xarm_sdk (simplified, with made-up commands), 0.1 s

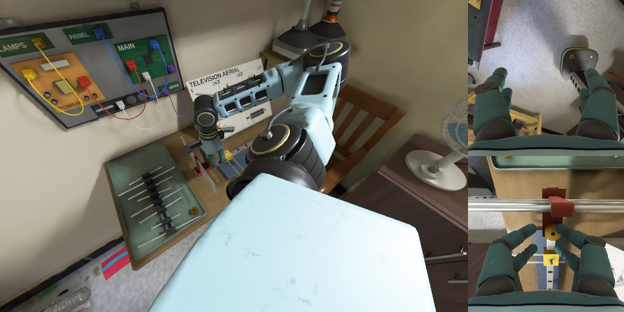R 305 -375 917, 1 1 -100, 86 -50 0, 27, tips 19 -22 131, 19 22 130, -19 22 131, -19 -22 131. L 303 441 1112, 0 0 -100, 0 -100 0, 112, tips 19 66 131, 19 -66 131, -19 -66 131, -19 66 131. Base. Head -66 52. Camera 81 -67 1416, 25 -56 -79, -91 -41 0
right.set_servo_cartesian([305.4, -375.2, 916.7, 179.8, -0.6, 59.7])
right.set_gripper_position(209)
right.move_thumb(19.0, -21.5, 131.2)
right.move_index(18.6, 22.1, 130.5)
right.move_middle(-18.6, 21.9, 131.0)
right.move_ring(-18.6, -22.5, 130.9)
left.set_servo_cartesian([303.4, 440.9, 1111.7, 179.9, 0.0, 0.0])
left.set_gripper_position(850)
left.move_thumb(18.6, 66.0, 131.1)
left.move_index(18.6, -66.1, 131.0)
left.move_middle(-18.6, -66.1, 131.0)
left.move_ring(-18.6, 66.1, 131.1)
base.move(0.0, 0.0, 0.0)
head.move(-66.1, 52.0)

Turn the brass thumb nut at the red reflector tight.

right.set_servo_cartesian([304.2, -389.2, 918.4, 180.2, -0.4, 59.5])
right.set_gripper_position(210)
right.move_thumb(18.5, -21.1, 131.1)
right.move_index(18.6, 21.9, 131.7)
right.move_middle(-18.6, 22.1, 130.7)
right.move_ring(-18.6, -22.7, 130.8)
left.set_servo_cartesian([304.8, 441.0, 1111.2, 179.9, 0.1, -0.1])
base.move(-0.1, 0.0, 0.0)
